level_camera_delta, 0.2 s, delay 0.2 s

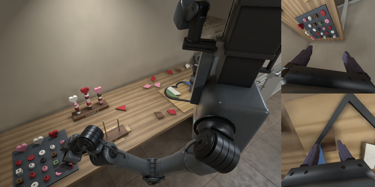R 445 851 1090, 0 100 0, -83 0 -55, 55. L -318 604 336, -70 71 9, -1 12 -99, 94. Base. Camera 903, -1 64 77, 100 1 0

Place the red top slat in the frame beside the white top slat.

R454491527500468500507 B500500500
